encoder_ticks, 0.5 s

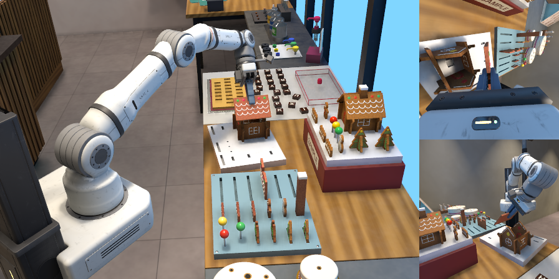R joints -4 65 46 -29 102 -130, 689 -63 152, -48 -50 -72, -50 -52 69, 6. Torso joints 506. Base. Camera -429 -853 874, 63 56 -54, 64 -77 -6
2006,2787,2573,1724,3214,567,6,506,0,0,2048

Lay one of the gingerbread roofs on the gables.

1991,2844,2491,1702,3239,541,0,506,0,0,2048
